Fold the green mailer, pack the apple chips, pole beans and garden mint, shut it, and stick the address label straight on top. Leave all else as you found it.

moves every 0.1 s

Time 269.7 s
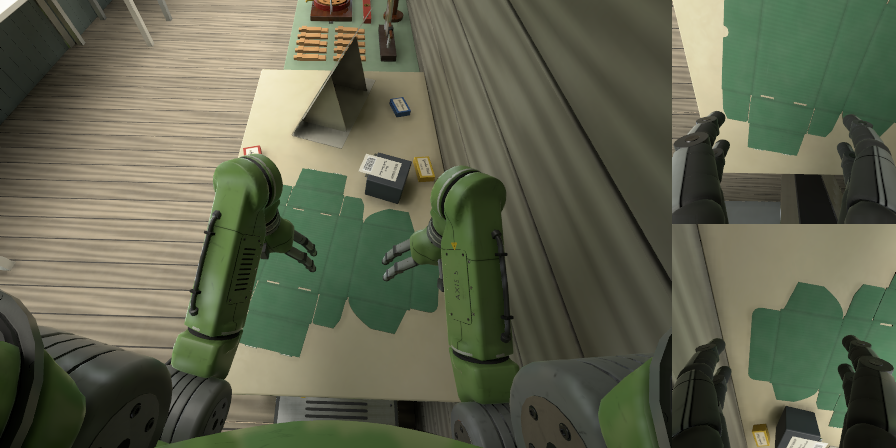C559 R547651310500600500400500503126t518426647i518574647m482574647r482426647e552617238 L470652316500600500600500496126t518574647i518426647m482426647r482574647e453617246 E502559

R500501500 L500501500
E508500
E529499
E559499
E592498
E621498
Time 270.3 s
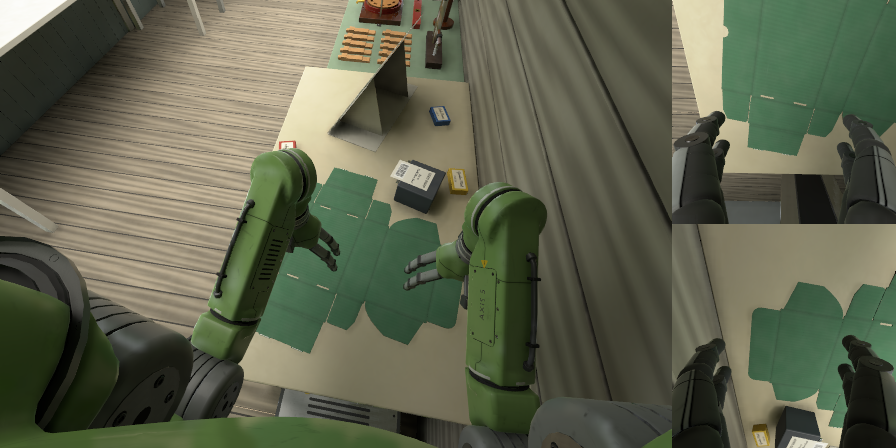C559 R561651299500600500403500523126t518426647i518574647m482574647r482426647e552617228 L487652321500600501597500477126t518574647i518426647m482426647r482574647e457617256 E513559

E643497
E654497
E655497
E645497
E624498
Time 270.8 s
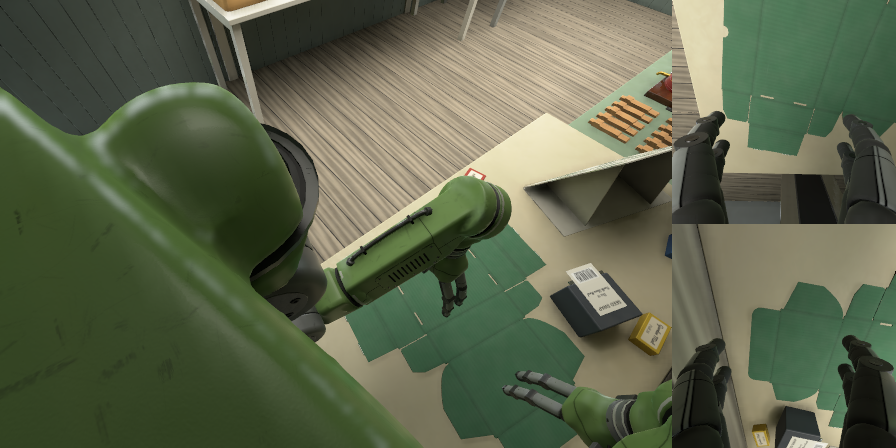C558 R592652238500600500447500585126t518426647i518574647m482574647r482426647e535618194 L554652305500600501553500415126t518574647i518426647m482426647r482574647e487618280 E558558

E595498
E560499
hold
hold
hold
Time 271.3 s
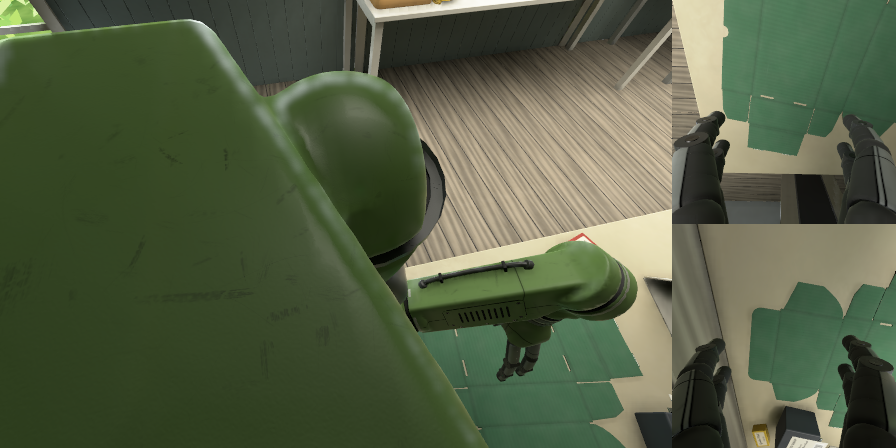C557 R589652207500600500478500597126t518426647i518574647m482574647r482426647e521618185 L575652283500600501522500402126t518574647i518426647m482426647r482574647e504618282 E577557

hold
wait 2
E499500
E489500
E466501
E435502
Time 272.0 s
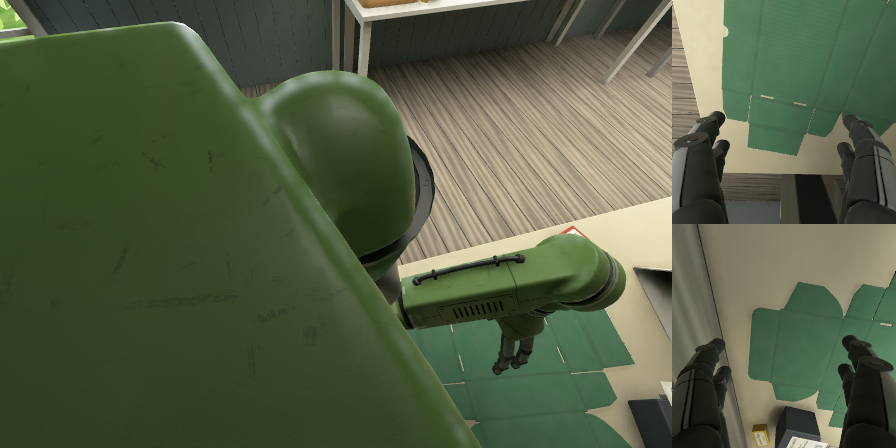C558 R590652213500600500471500596126t518426647i518574647m482574647r482426647e524618186 L572652288500600501528500404126t518574647i518426647m482426647r482574647e500618282 E573557

E402502
E374503
E354503
E343503
E344503
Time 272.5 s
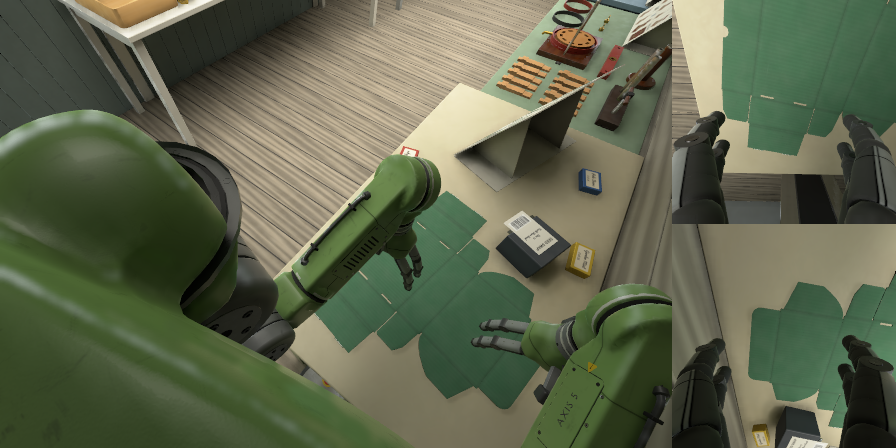C558 R581652274500600500417500555126t518426647i518574647m482574647r482426647e548617211 L519652320500600501583500445126t518574647i518426647m482426647r482574647e468618270 E533558

E355503
E376503
E405502
E440502
hold
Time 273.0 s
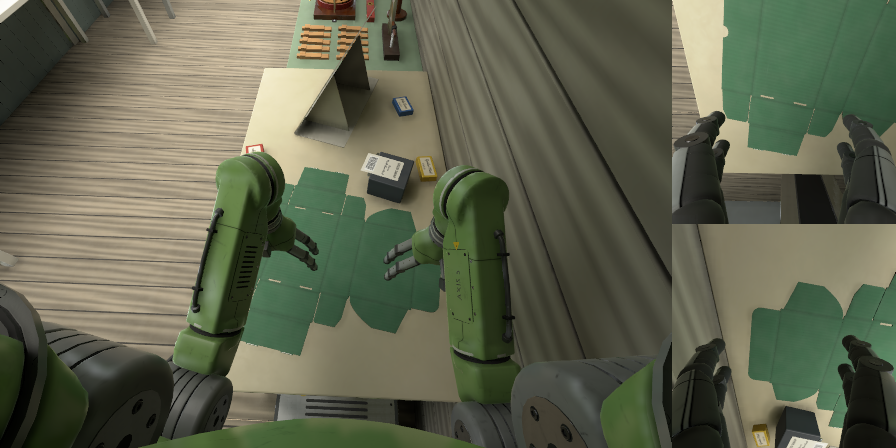C559 R546651310500600500400500502126t518426647i518574647m482574647r482426647e551617239 L470651316500600500600500497126t518574647i518426647m482426647r482574647e453617246 E501559

hold
hold
hold
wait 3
B495500500
B484500500
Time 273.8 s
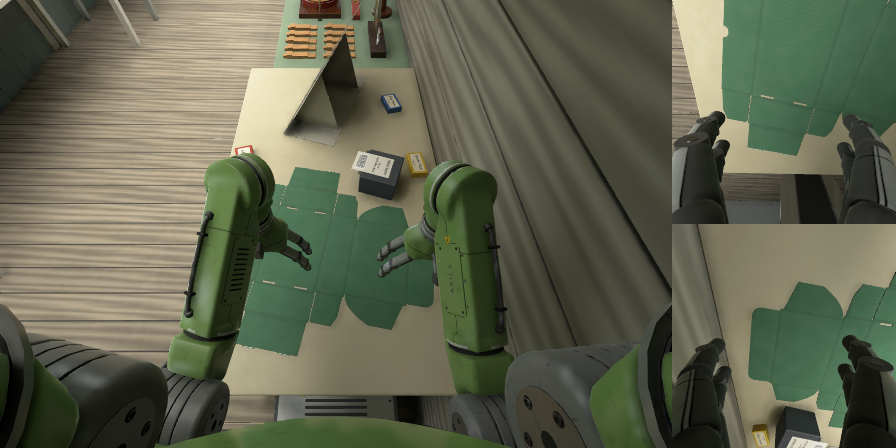C559 R544651311500600500400500500126t518426647i518574647m482574647r482426647e551617239 L468652315500600500600500500126t518574647i518426647m482426647r482574647e452617244 E500559

B471500500
B459500500
B449500499
R500500496 L500500496 B441500499
B437500500
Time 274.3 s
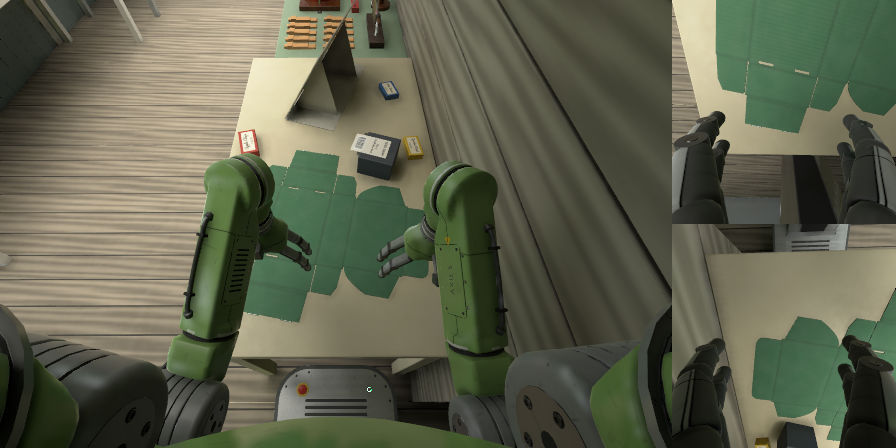C559 R544651311500600500400500500126t518426647i518574647m482574647r482426647e551617239 L468651315500600500600500500126t518574647i518426647m482426647r482574647e452617245 E500559

B437501500
B438501499
B444500499
B452500500
B463500500
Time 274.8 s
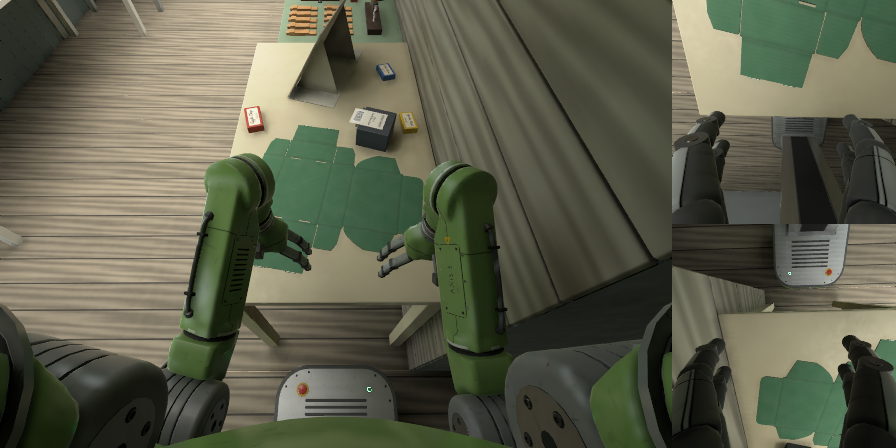C559 R544651311500600501400500500126t518426647i518574647m482574647r482426647e551617240 L468651315500600501600500500126t518574647i518426647m482426647r482574647e452617246 E500559

B474500500
B488500500
B497503499
B501509497
B500517495
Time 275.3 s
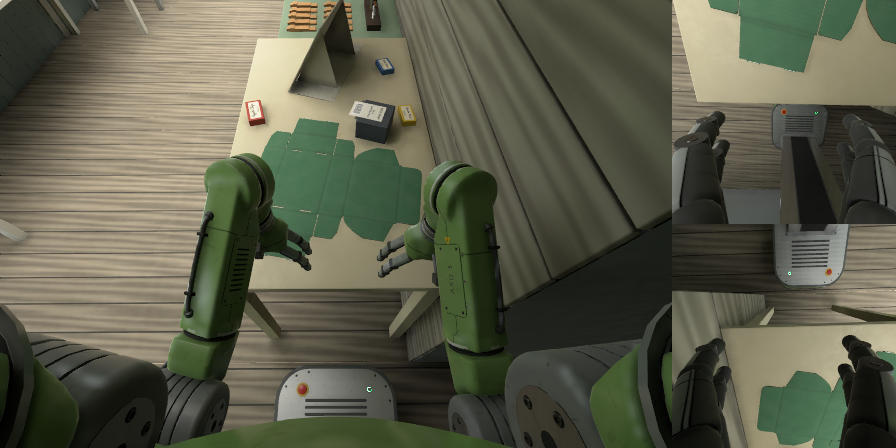C559 R544651311500600500400500500126t518426647i518574647m482574647r482426647e550617239 L467651315499600500600501500126t518574647i518426647m482426647r482574647e451617244 E500559

B499524493
B498531491
B498539489
B498545487
B498550485
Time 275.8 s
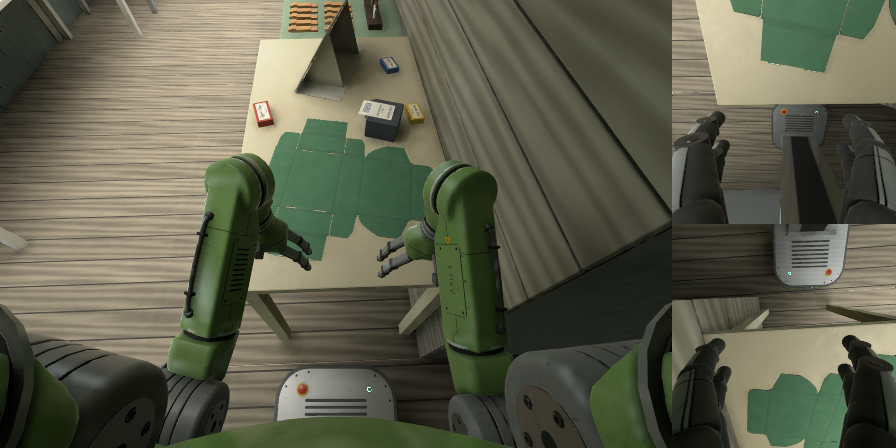C559 R544651311500600500400500500126t518426647i518574647m482574647r482426647e551617240 L468651315499600501600501500126t518574647i518426647m482426647r482574647e452617245 E500559

B498555483
B498560482
B498564481
B498566481
B498568480
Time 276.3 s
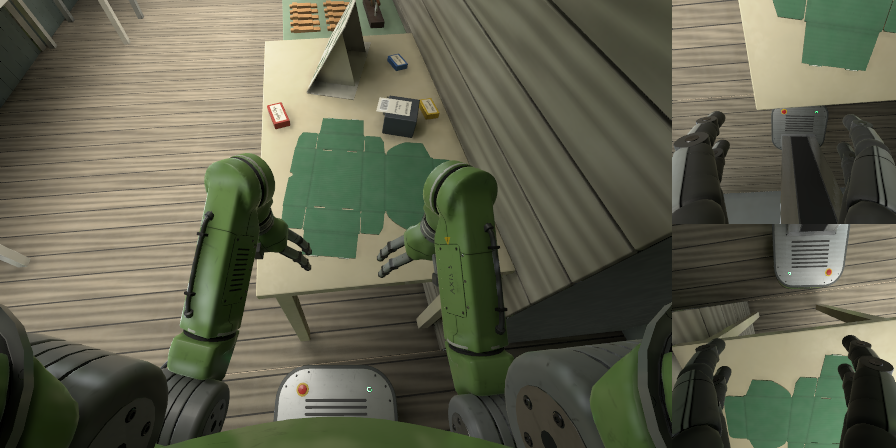C559 R544651311500600500400500500126t518426647i518574647m482574647r482426647e551617240 L468651315499600500600501500126t518574647i518426647m482426647r482574647e452617245 E500559

B498569480
B498569480
B498568480
B498566480
B498564481
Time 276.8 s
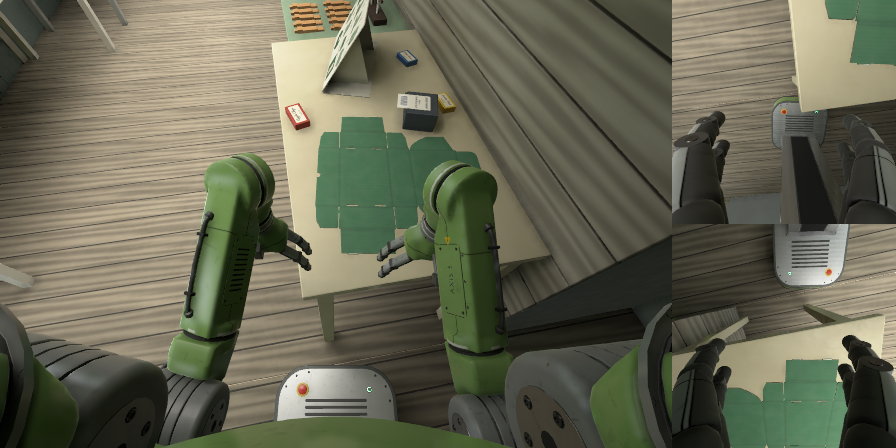C559 R544651311500600500400500500126t518426647i518574647m482574647r482426647e552617240 L468651315500600500600500500126t518574647i518426647m482426647r482574647e453617245 E500559

B498561482
B498556483
B498551485
B498545487
B498540488
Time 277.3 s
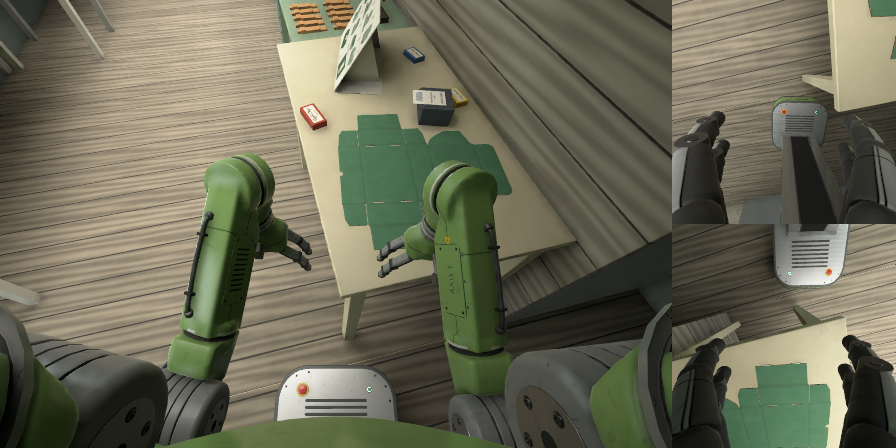C559 R544651311500600500400500500126t518426647i518574647m482574647r482426647e552617240 L468651315500600500600500500126t518574647i518426647m482426647r482574647e453617245 E500559

B498533490
B499526493
B499518495
B500511497
B500504498
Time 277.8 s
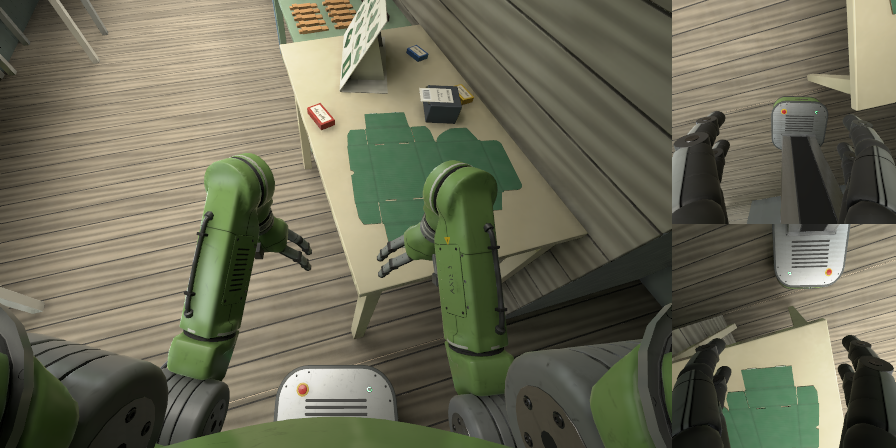C559 R544651311500600500400500500126t518426647i518574647m482574647r482426647e552617240 L468652315500600500600500500126t518574647i518426647m482426647r482574647e453617245 E500559

B501504495
B503510488
B506517480
B508523473
B510529466
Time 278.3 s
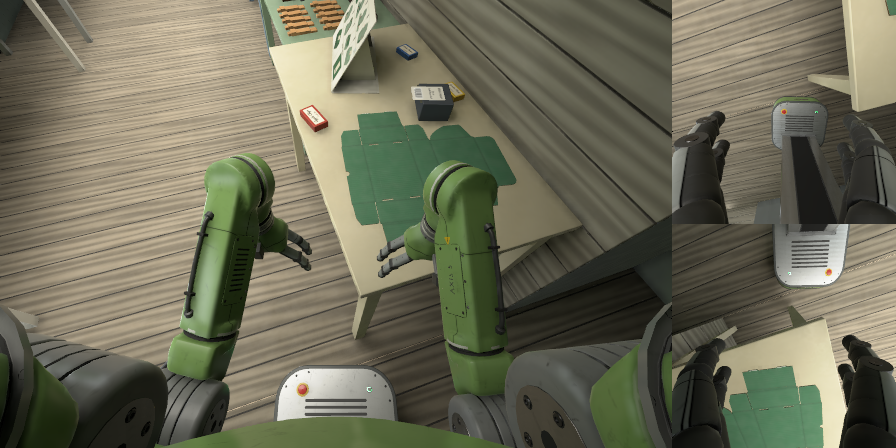C559 R544651311500600500400500500126t518426647i518574647m482574647r482426647e551617240 L468651315499600501600501500126t518574647i518426647m482426647r482574647e452617245 E500559

B512535459
B515540452
B517545447
B518550442
B520554437
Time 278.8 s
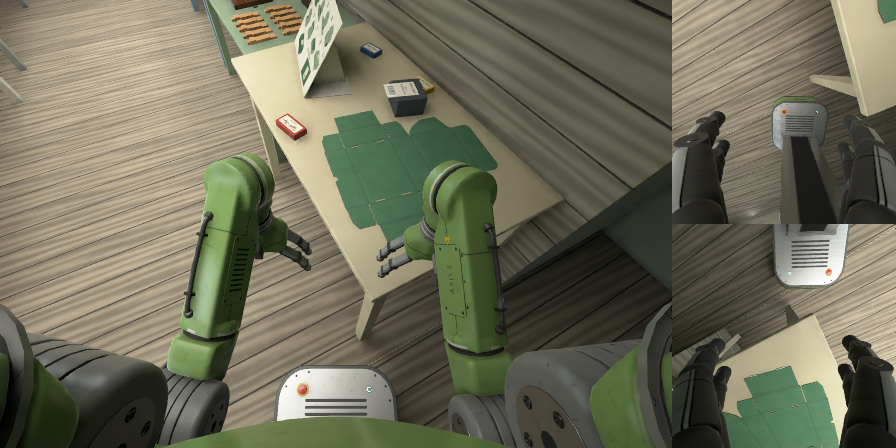C559 R544651311500600500400500500126t518426647i518574647m482574647r482426647e551617240 L468652315499600500600501500126t518574647i518426647m482426647r482574647e452617245 E500559

B522557432
B523560428
B524563424
B525565422
B527567420
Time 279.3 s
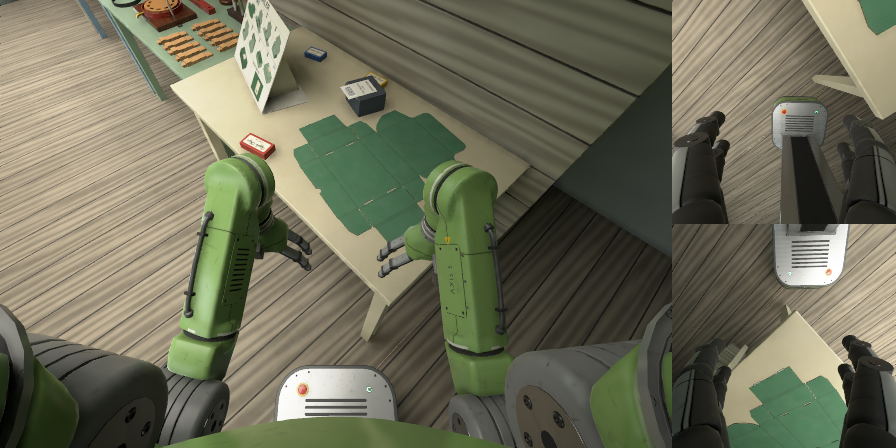C559 R544651311500600500400500500126t518426647i518574647m482574647r482426647e551617240 L468651315499600501600501500126t518574647i518426647m482426647r482574647e452617245 E500559

B527568420
B528569418
B527568419
B527567419
B526566421
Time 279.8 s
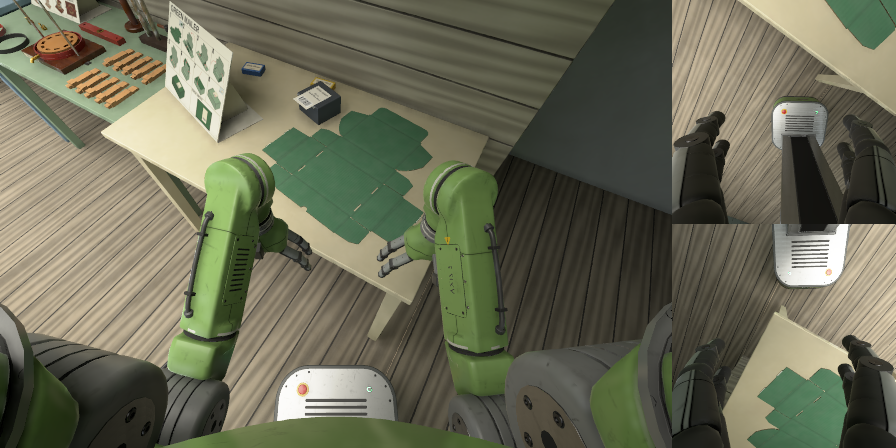C559 R544651311500600500400500500126t518426647i518574647m482574647r482426647e552617240 L468651315500600500600500500126t518574647i518426647m482426647r482574647e453617245 E500559

B525565423
B524562426
B522559429
B521556433
B520552438
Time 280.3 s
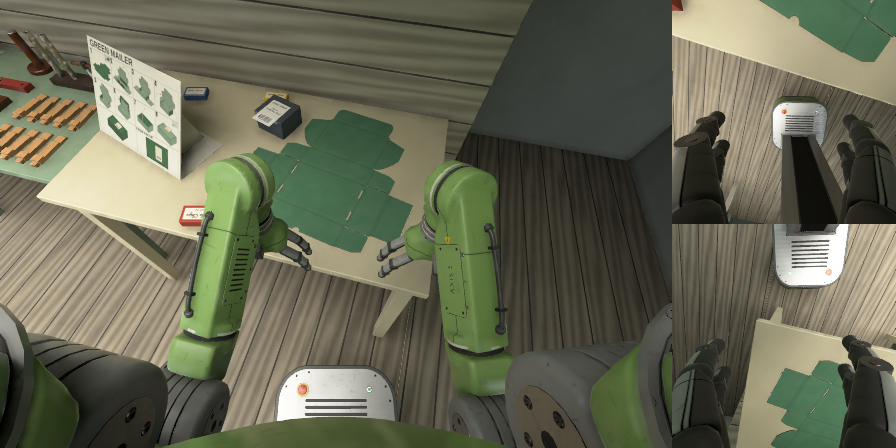C559 R544651311500600500400500500126t518426647i518574647m482574647r482426647e552617240 L468652315500600500600500500126t518574647i518426647m482426647r482574647e453617245 E500559

B518548443
B516543449
B514539454
B511533461
B509527468
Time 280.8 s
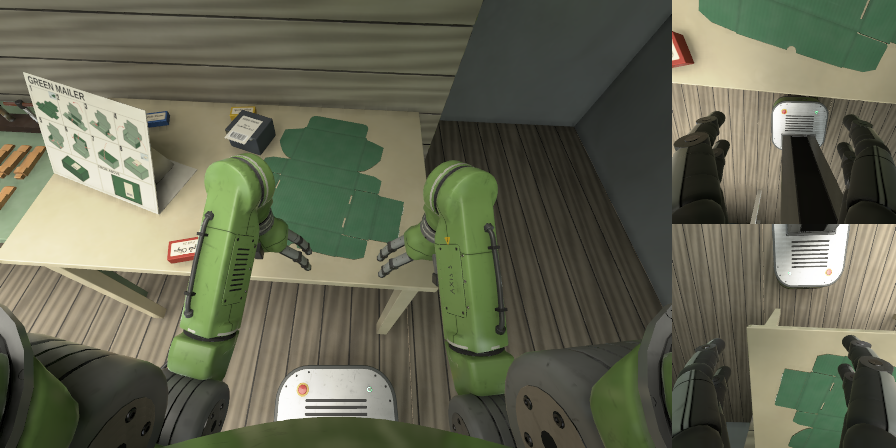C559 R544651311500600500400500500126t518426647i518574647m482574647r482426647e552617239 L468652315500600500600500500126t518574647i518426647m482426647r482574647e453617245 E500559

B507521476
B505515483
B503508490
hold
hold
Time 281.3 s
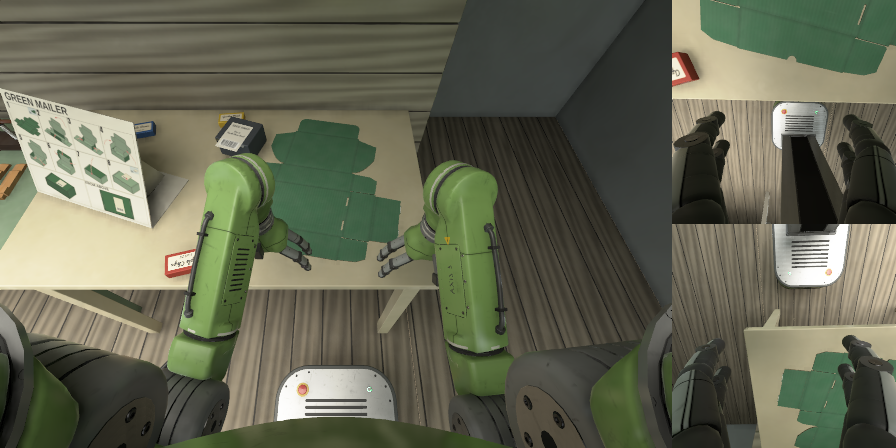C559 R544651311500600500400500500126t518426647i518574647m482574647r482426647e552617239 L468652315500600500600500500126t518574647i518426647m482426647r482574647e453617245 E500559

hold
hold
hold
R513517527502490492500 L489521528502513508500
R528533554504480484500e498511521 L479539557505526516500e508520537
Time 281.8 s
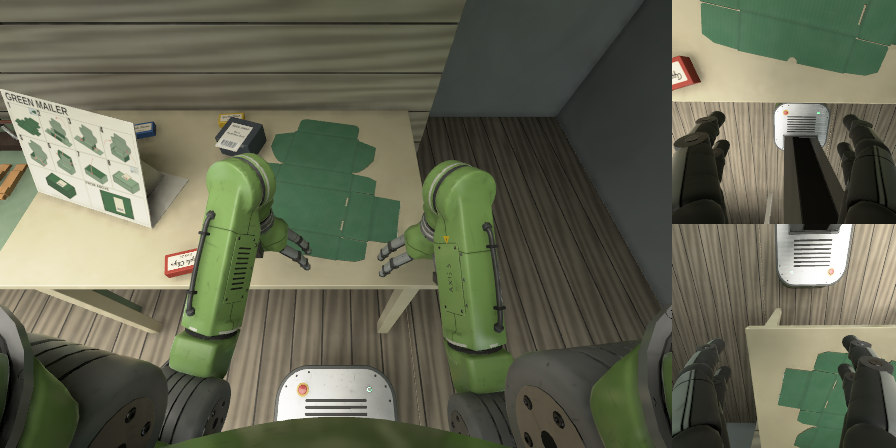C559 R546654315504600501400504495126t518426647i518574647m482574647r482426647e551619244 L466654320495600502600505493126t518574647i518426647m482426647r482574647e453619249 E500559

R534536575506476480500e498501519 L477542579507530519500e510515546
R531529585508476480500e498494519 L479535589509529518500e510511549
R527516590510478480500 L476523592511526518500
R524506592512481481500 L471512591513522517500
R522496593515484482500 L467500592514518517500
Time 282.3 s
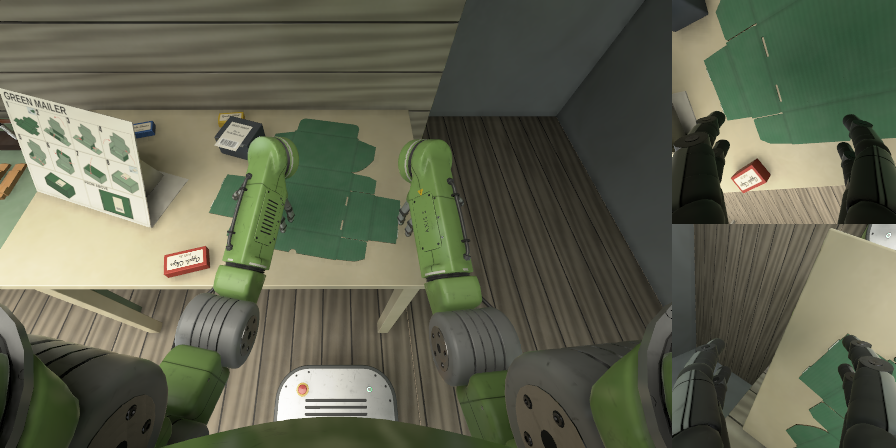C559 R563665358534592521417540460126t518426647i518574647m482574647r482426647e549617269 L452669364469592522579538452126t518574647i518426647m482426647r482574647e458623275 E500559

R520489591517485482500 L465492591514515517500
R516478589519487482500 L465481588515513518500
R514470587520488483500 L464473585516512518500
R510460584521488484500 L464463582517512518500
R506453581522488485500 L464455578517511518500
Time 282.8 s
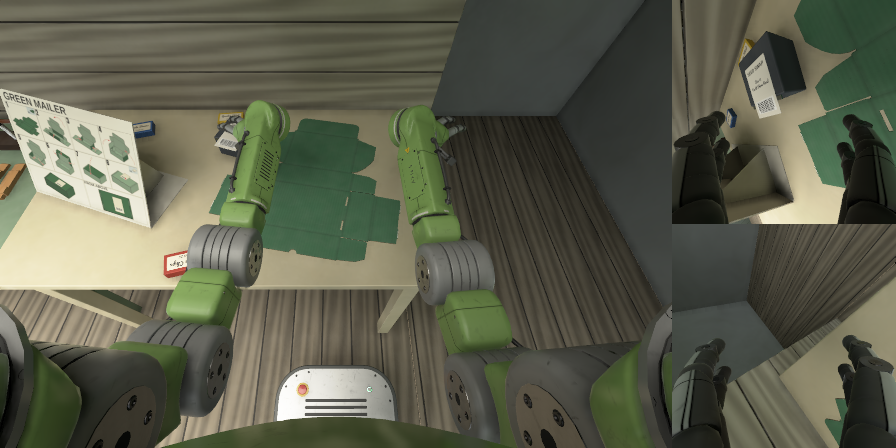C559 R572653405551567554444573461126t518426647i518574647m482574647r482426647e547615294 L434658410451571550550571450126t518574647i518426647m482426647r482574647e457615302 E500559

R499443573526486485500 L465445572519511518500
R493435563531484486500 L467438566521512519500
R479430550534479487500 L472429555526516521500
R466428540535474488500 L477421545531521523500
R451440526530469490500 L492430532529526523500
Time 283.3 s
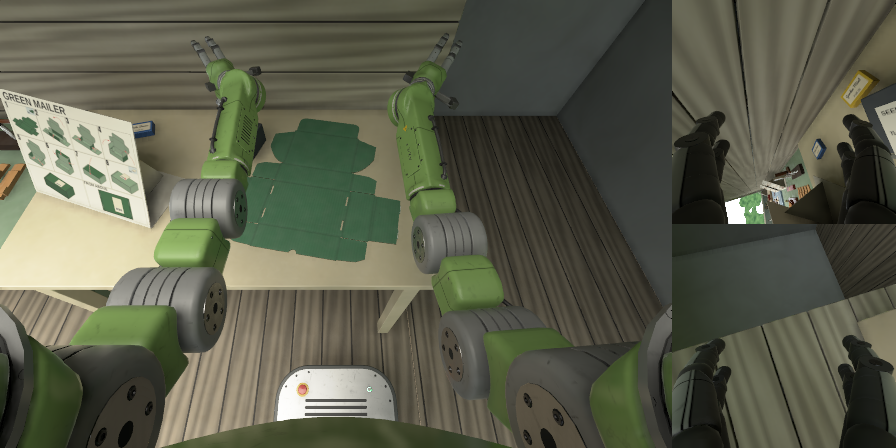C559 R564618438538517591472596493126t518426647i518574647m482574647r482426647e546614303 L418623444450525583510597477126t518574647i518426647m482426647r482574647e451606314 E500559

R441455516523467491500 L507442524524529521500
R444471509516470492500e503498501 L513461516516527518500
R463485503508479494500e503487502 L509480507508519513500e489501501
R481496500503488494500 L504497500501511510500
R487502498501492494500 L502501497499508508500
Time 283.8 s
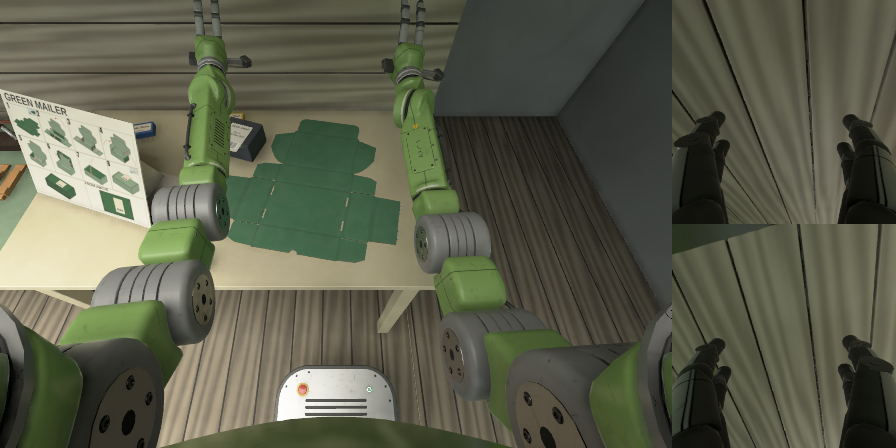C559 R541605443498494600484599506126t518426647i518574647m482574647r482426647e548611303 L423606452482495598479598501126t518574647i518426647m482426647r482574647e443608314 E500559

R487504495500492494500 L501503496498507507500
R486503495499492494500e501468502 L500503497498507507500
R485504497499492494500 L500504498498506507500
R485508498498493494500e500501502 L500504499498506506500e494491502
R487506498498493494500e500504501 L502505499497506506500e494491502
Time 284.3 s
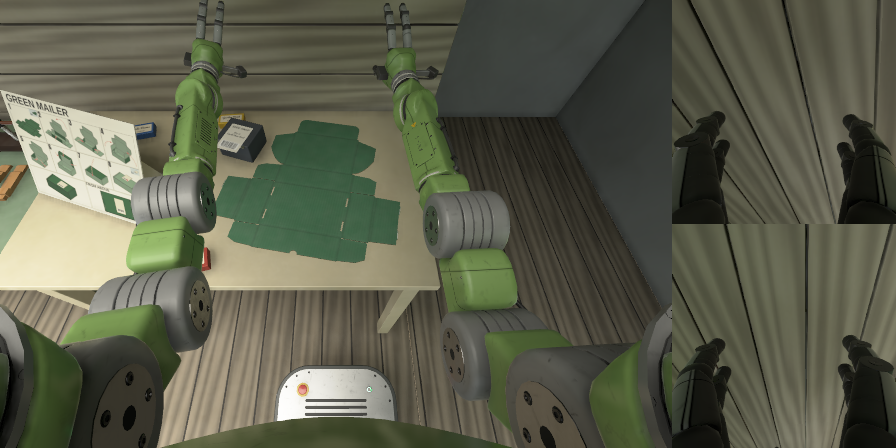C559 R534607442484496599495600504126t518426647i518574647m482574647r482426647e548600304 L423608452494497600467594501126t518574647i518426647m482426647r482574647e440601314 E500559

R488506498498493495500 L501503499497506507500
R488508496497492493500e501495503 L499507497496506508500e496492503
R489520493493492489500 L495520493491507510500
R490529492490492486500e502499500 L492529490486507512500e489483501
R491532491488492485500e502502501 L491532489484507513500e489488500
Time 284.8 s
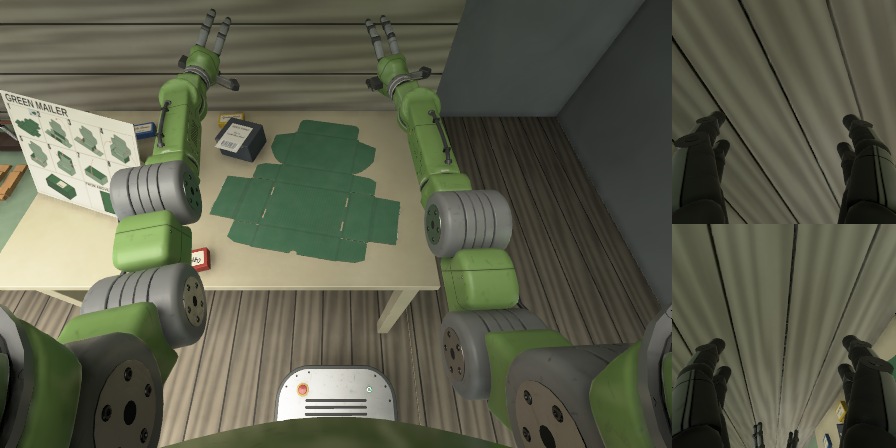C559 R527616440471509595512599494126t518426647i518574647m482574647r482426647e548599304 L422616450505510599451587494126t518574647i518426647m482426647r482574647e436595314 E500559

R492535491487492484500e501500503 L491535489483507514500e491494502
R498544485483492480500e501497502 L495544483478509517500e493496501
R507559478477492474500e501499501 L501558475471511520500e497497501
R511565469473492469500e498505501 L510564466467514523500
R509565461471491467500e493512501 L522564460465518525500
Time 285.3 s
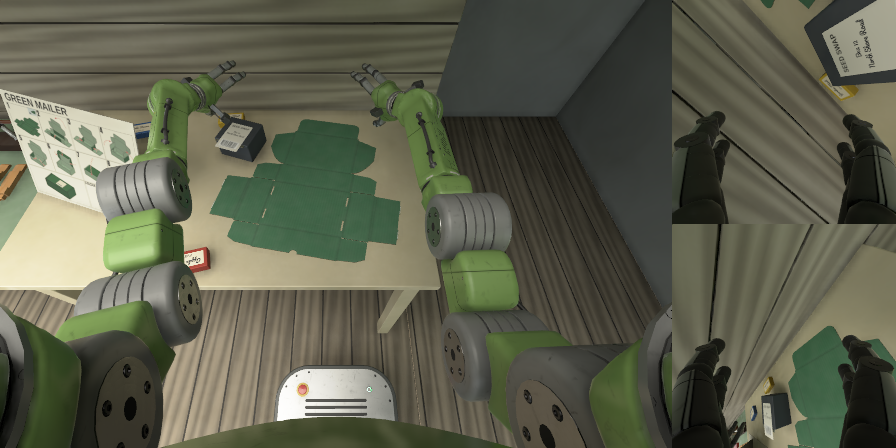C559 R527643430471553580552579467126t518426647i518574647m482574647r482426647e549601303 L421644439511554584423558473126t518574647i518426647m482426647r482574647e433593313 E500559

R499557452472487466500e487516500 L537555456467524525500
R484549446473480466500e481512500 L551547453469530524500
R474537442474474468500e477505501 L558536452472535521500
R472528440475471470500 L558528450474539519500
R480519452480476478500e480496501 L544519459480532513500
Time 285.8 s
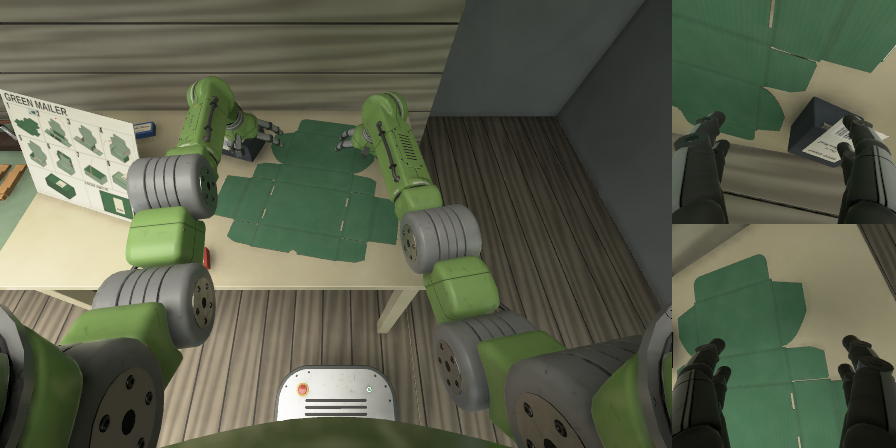C559 R520667402494592539595517473126t518426647i518574647m482574647r482426647e539606301 L445667414512592537401511505126t518574647i518426647m482426647r482574647e445593315 E500559

R489508475489487490500 L523509478489517506500
L508502493
hold
hold
R499500499
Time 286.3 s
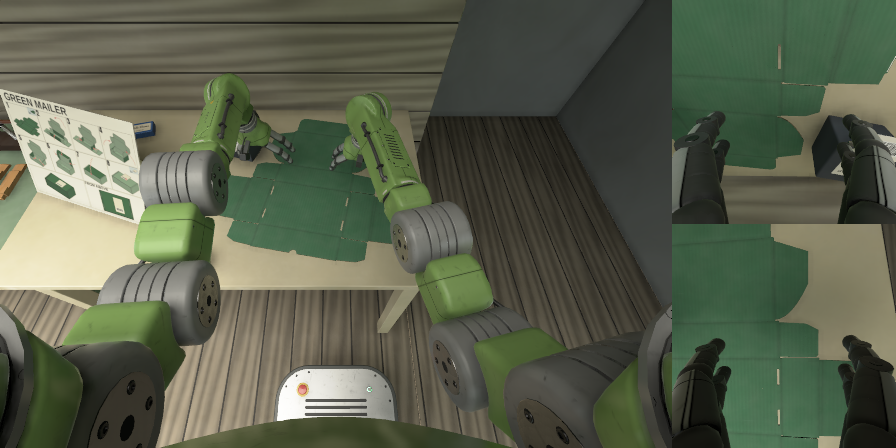C559 R518669395499596529598507482126t518426647i518574647m482574647r482426647e537605302 L451669408512596526402507519126t518574647i518426647m482426647r482574647e448592316 E500559

hold
R499501498 L502500498
R499501498 L503501498
L502501498
hold
hold
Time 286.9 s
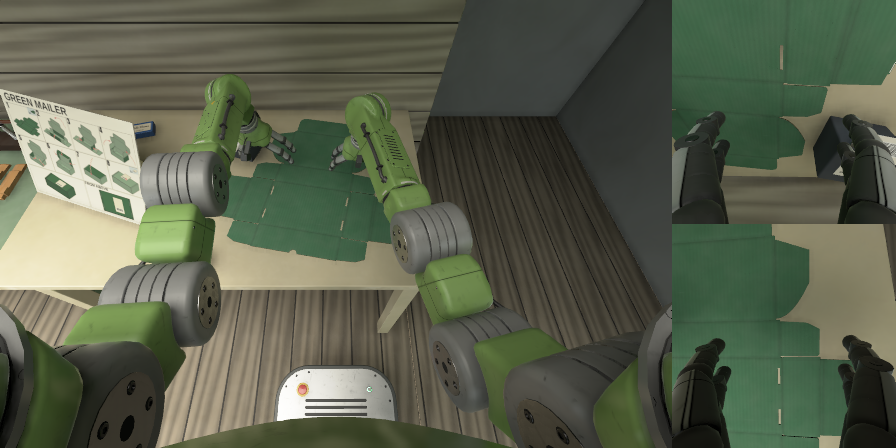C559 R517669395499596529598507482126t518426647i518574647m482574647r482426647e537605302 L451669408512596526402507519126t518574647i518426647m482426647r482574647e448592316 E500559

R500515499 L499515499
R499530499 L498530500
R498536498 L497535500
R498531499500500500500 L498530501
R499526498 L499525499500501500500
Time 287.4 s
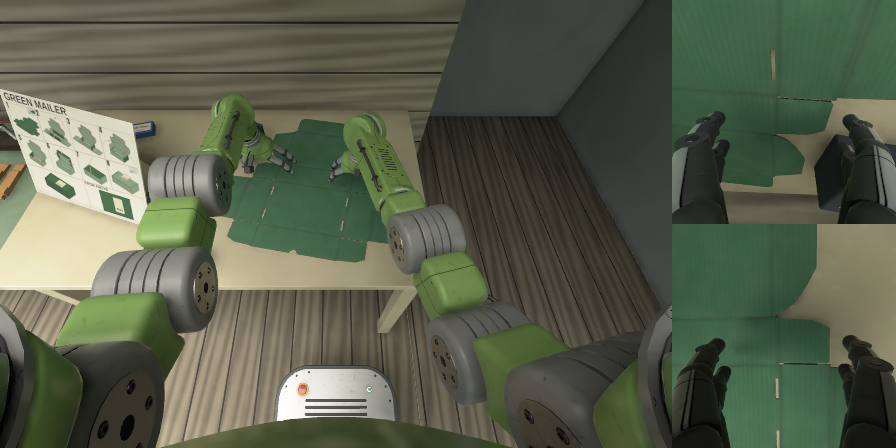C559 R517683395499596528598507482126t518426647i518574647m482574647r482426647e536609303 L450684408512596526402508519126t518574647i518426647m482426647r482574647e447597319 E500559

R500520498 L499520499
R500512498 L499511499e500514499
hold
hold
R500500499
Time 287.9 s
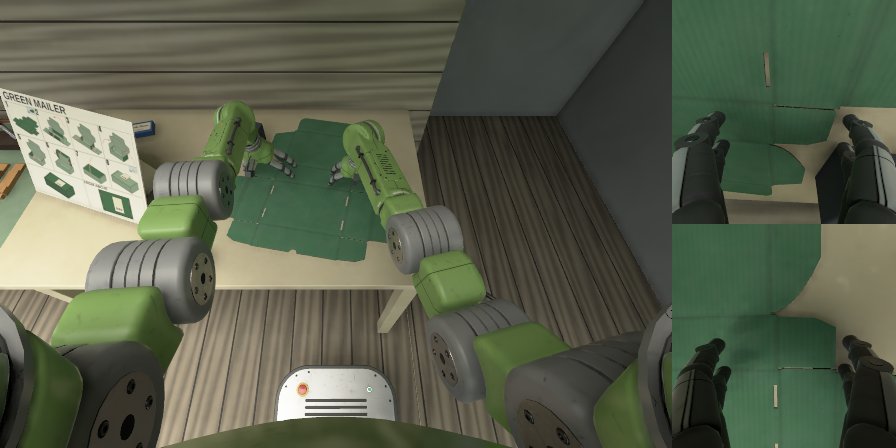C559 R516687395499596529598507482126t518426647i518574647m482574647r482426647e536610303 L450687409513596526402508520126t518574647i518426647m482426647r482574647e447601320 E500559

hold
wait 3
R501500499 L500500498
R502500499
hold
L500500498
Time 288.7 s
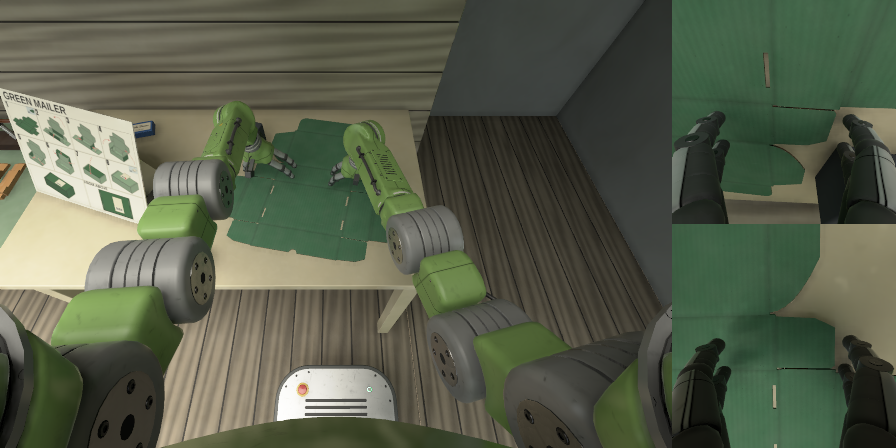C559 R517687395499596529598507482126t518426647i518574647m482574647r482426647e536610303 L450687409513596526402508520126t518574647i518426647m482426647r482574647e447600320 E500559

hold
hold
R500501499 L500501499
R500504499 L500503499
R500506499 L500505499
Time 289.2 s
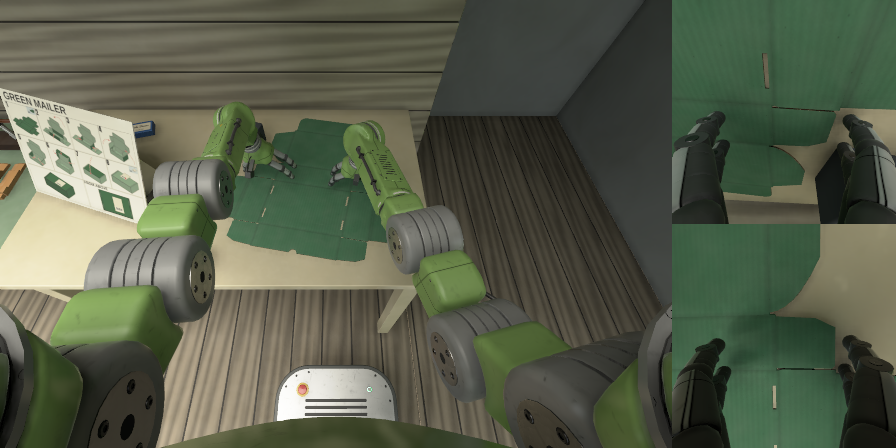C559 R517687395499596529598507482126t518426647i518574647m482574647r482426647e536611304 L450687409513596526402508520126t518574647i518426647m482426647r482574647e447600320 E500559

R500506499 L501506498
R499506499 L501505498
R500508499 L500507496500500500500
R500501500500500500500 L500501499500500500500
R501500499m500498501
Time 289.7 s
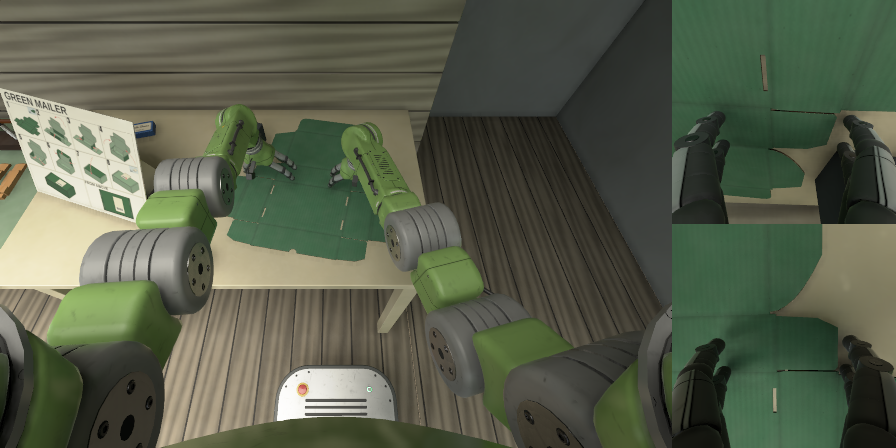C559 R516689396500596529598505482126t518426647i518574647m482575646r482426647e535610305 L449688409511596526402506520126t518575646i518426647m482426647r482574647e447600322 E500559

Rm500498501
hold
hold
Lt500499501
hold
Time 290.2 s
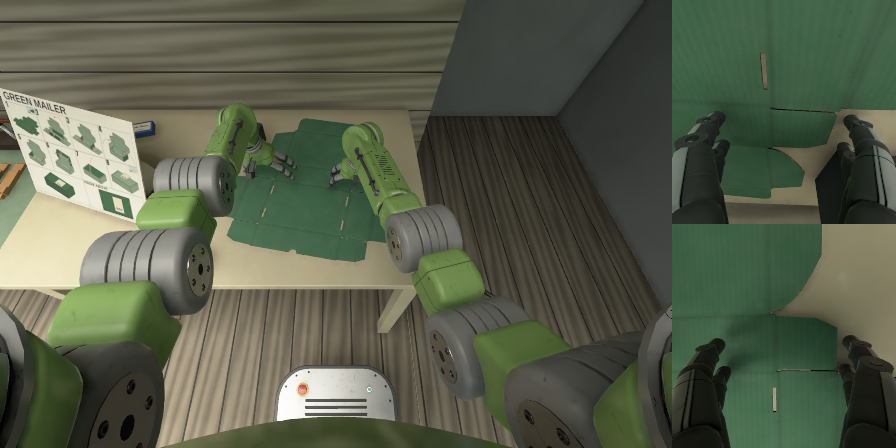C559 R517688395499596529598506482126t518426647i518574647m482574647r482426647e535611304 L449688409511596526402506520126t518575647i518426647m482426647r482574647e447600321 E500559

R500502497 L501502497t501498501
R500503494500500501500 L501503493500500499500e500516491
R505504496502498501500 L505503490502497498500t501498500
R514503502505496500500 L512502487505494498500
R521504506507493500500 L518502485507492498500
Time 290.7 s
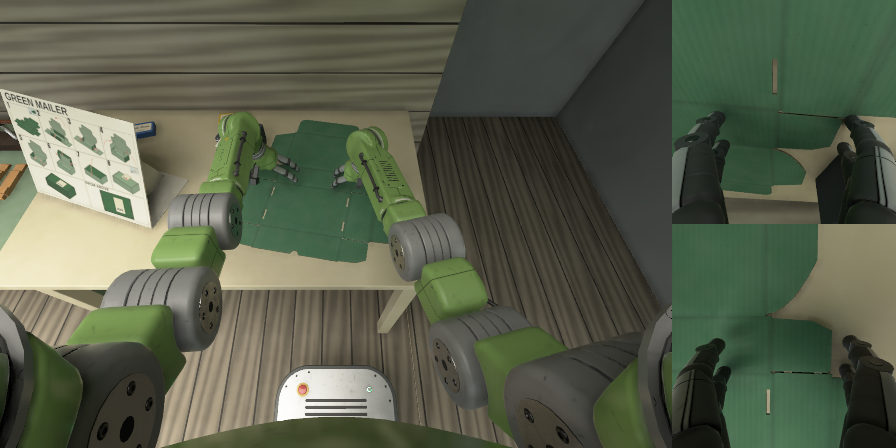C559 R520689395499594533599506487126t518426647i518574647m482575646r482426647e537613302 L453689406511594531401506515126t518576646i518426647m482426647r482574647e449612313 E500559

R523503508507492500500m500498501 L521502487506491498500t501496501
R524504509505492501500 L522502488505491498500
R523504510504491501500 L522502489504491498500
R524504507503493501500m500497501 L523502491502493499500t500496502
R527504503 L526502495
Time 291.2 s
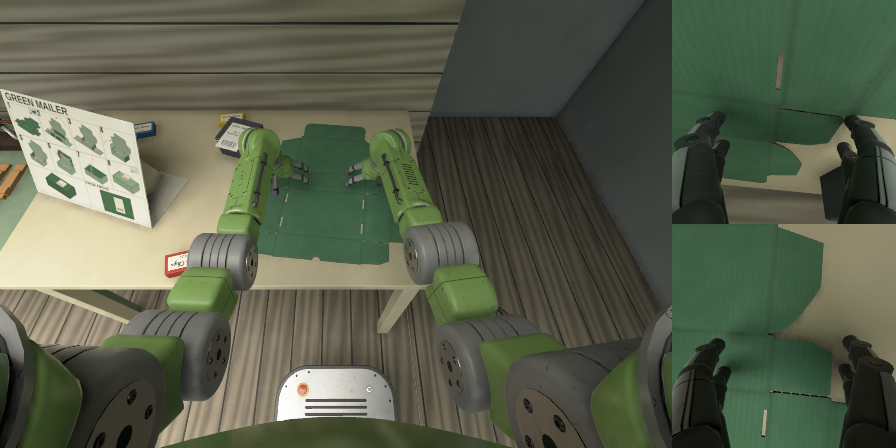C559 R531689400495592539600505500126t518426647i518574647m482574647r482426647e543616301 L463689401506592539400506501126t518575646i518426647m482426647r482574647e455623300 E500559

R529504500 L528502498
R529505498 L530502499
R522505491496499502500 L522503492496500498500t501495502
R512506479490499502500 L512503481490500498500t501494502
R503507471486499501500 L504504472486501499500
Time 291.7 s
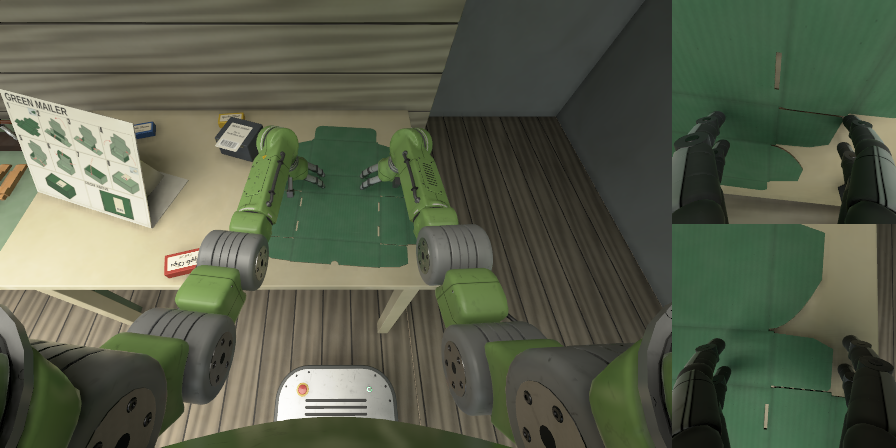C559 R541689395494595531600506501126t518426647i518574647m482574646r482426647e548616300 L473689396507595531400507501126t518573647i518426647m482426647r482574647e459622300 E500559

R500507467484499501500m500499500 L501505468485501499500
R500506467483499502500 L500505467484501499500
R500505467484500502500 L500505468483501499500
R500505468485500501500e501504498 L500505468485501499500t501498501
R499505467487500501500m500496502 L500505467488500499500t501499501
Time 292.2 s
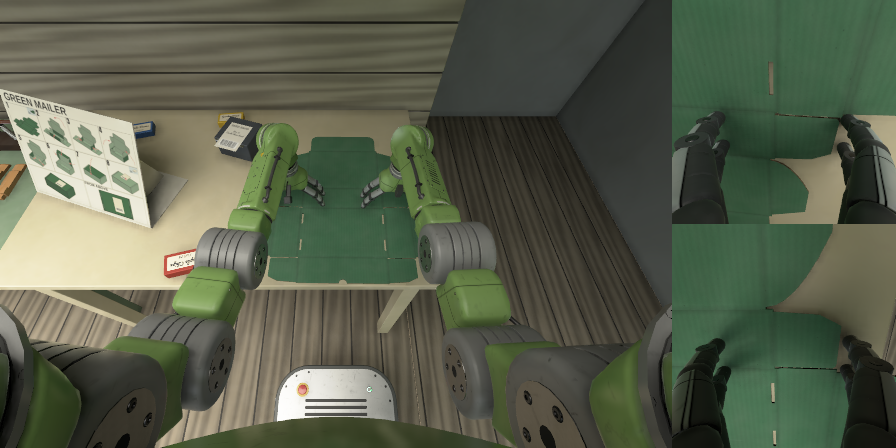C559 R541690378494600506600506501126t518426647i518574647m482576645r482426647e548613299 L473689379506600506400506501126t518572647i518426647m482426647r482574647e459619300 E500559

R500504474491500501500 L500504474491500499500
R500503486 L500503486
R500503495m500496502 Lt501499500
hold
hold
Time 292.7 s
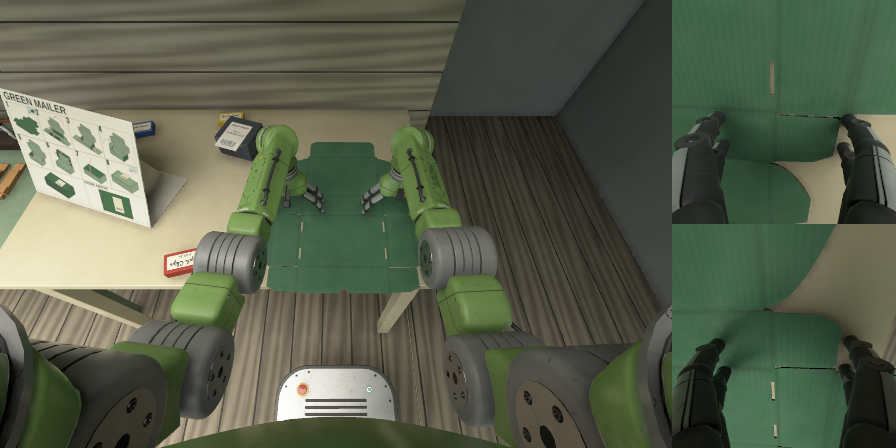C559 R541690374494600500600506501126t518426647i518575646m482574647r482426647e548614297 L473689374507600500400507501126t519573647i518426647m482426647r482574647e459620298 E500559

hold
Lt500501500 B498500500
B497500500
Ri500499501 B495500500
B494500500
